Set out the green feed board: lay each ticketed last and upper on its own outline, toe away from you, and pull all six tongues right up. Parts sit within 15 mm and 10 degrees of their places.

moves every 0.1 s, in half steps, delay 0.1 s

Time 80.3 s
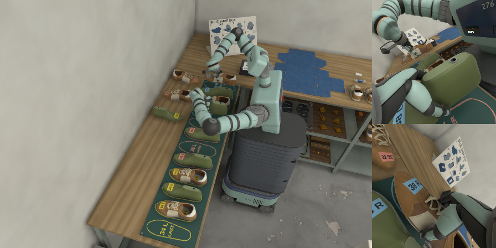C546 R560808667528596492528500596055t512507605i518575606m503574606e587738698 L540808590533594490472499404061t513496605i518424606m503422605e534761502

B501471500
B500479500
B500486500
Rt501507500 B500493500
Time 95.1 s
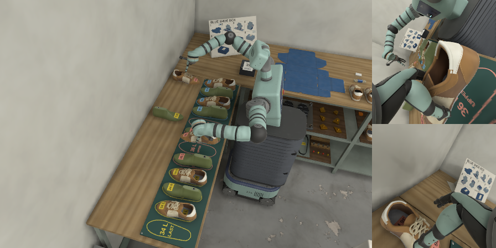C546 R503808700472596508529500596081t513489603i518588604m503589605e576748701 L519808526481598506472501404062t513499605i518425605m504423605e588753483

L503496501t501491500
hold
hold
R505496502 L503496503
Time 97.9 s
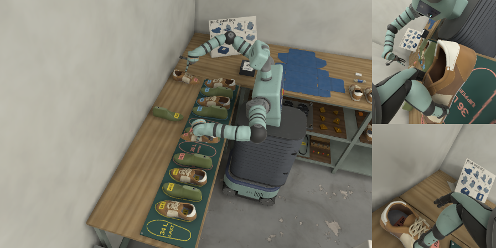C546 R504807700472596508529500596081t513489603i518588604m503589605e576748702 L519807527481598506472500404053t513494605i517429605m503428605e588753483

hold
hold
Lt499492500m501502500
hold
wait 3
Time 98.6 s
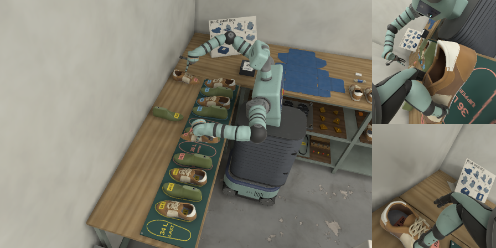C546 R504807700472596508529500596081t513489603i518588604m503589605e576748702 L519807527481598506472500404052t512494605i518430606m504428605e588753483

hold
hold
hold
hold
Lt501493500
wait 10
Lt502493500m499501500
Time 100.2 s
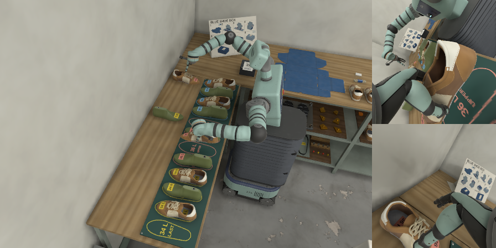C546 R504807700472596508529500596081t513489603i518588604m503589605e576748702 L519807527481598506472500404052t512494605i518430606m504429605e588753483

hold
Lt502491500i500507499m499502500
hold
hold
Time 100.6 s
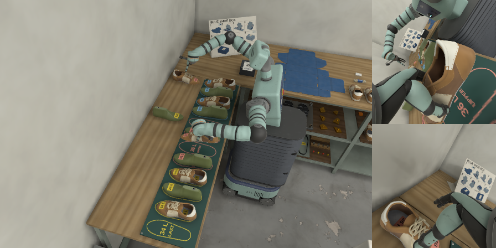C546 R504807700472596508529500596081t513489603i518588604m503589605e576748702 L519807527481598506472500404051t514494605i518430605m503429605e588753483

Lt499491500
hold
hold
hold
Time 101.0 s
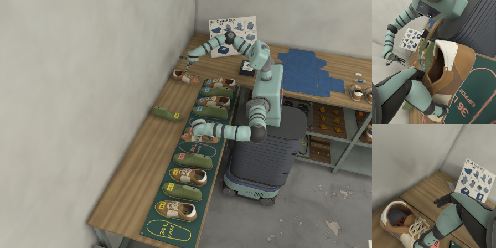C546 R504807700472596508529500596081t513489603i518588604m503589605e576748702 L519807527481598506472500404051t513493605i518430605m503429605e588753483

hold
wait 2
R497520503e489526500 L503518503498502501500e492502501
R491546505501500502500 L501540504e482508502
R491566503 L501558504500502500500
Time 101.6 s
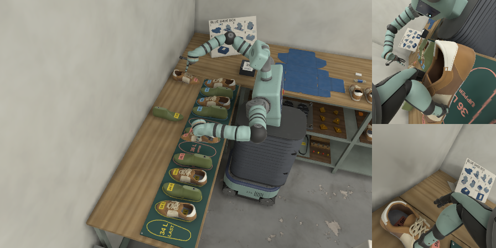C546 R503808700472596508529500596081t513489603i518588604m503589605e575749702 L519808527481598506472500404050t513493605i518431605m503429605e587753483

R492574503 L501566502500502500500
R498570501 L503562501
R503558501 L504552501
R504542501 L504536501
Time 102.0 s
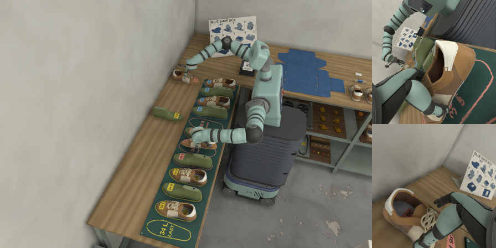C546 R501825700472596509529500596081t513489603i518588604m503589605e572759702 L519824527481598506470500404050t513493605i518431605m503429605e583755483

R504530501 L504524501
L504512501
R503502501 L503500501
hold
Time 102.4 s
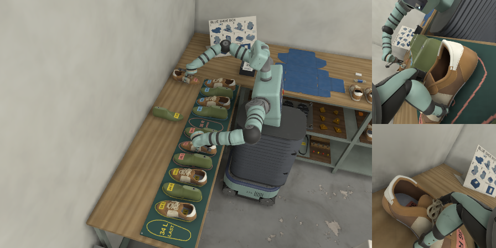C546 R501833700472595509528500596081t513489603i518589604m503589605e570764702 L519830527481598506470500404050t513493605i518431605m503429605e581756484

hold
hold
hold
hold
Lm501502500
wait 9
Rt500510501i500495501m500494500 L503498501t500496500i500504500m500501500
R503498501t500516501i500489501m500489500 Lt500499500i500501500m500501500
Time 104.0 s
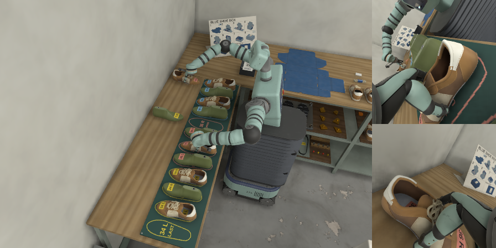C546 R501833700471595509529500596081t513489603i518589604m503589605e570764702 L519830527481598506470500404050t513493605i518431605m504430605e581756484

Rt500516501i500495501m500487500 L503498501t500501500i500499500m500499500
Rt500503501i500503499m500496501 L503496501t500501500i500498500m500498500
Rt500506501i500502500m500498500 L503486501t500502500i500498500m500497500
Rt500510501i500497501m501497500 L503474501t500502500i500497500m500497500
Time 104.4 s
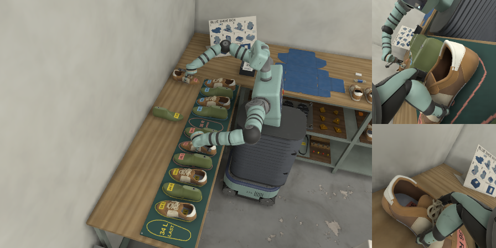C546 R501833700471595509529500596073t513498604i518584605m503583605e570764702 L519831527481598506470500404053t513495605i518429605m504429605e581756484

L503460501t500508500i500490500m500491500
Rt499509501i500496501m500495501 L501446504t500513499i500483499m500487500
R503488501m500494501 L498438507i500487499m500488500
R503470501 L494436513
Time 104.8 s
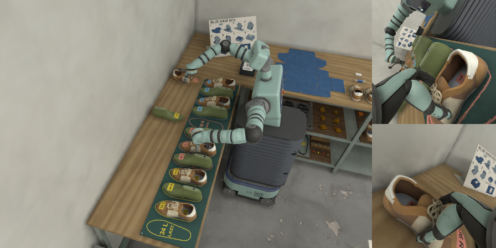C546 R501833700471595509529500596071t513500605i518584606m503584605e570764702 L519823527481598506470500404071t513503605i518418605m504420606e583755483

R504436501 L487440524i499500500
R510408499500504500500 L480448534501500502500
R530396489500520500500 L473460543501498504500i500501500
R556404478500538500500 L467474550501498504500
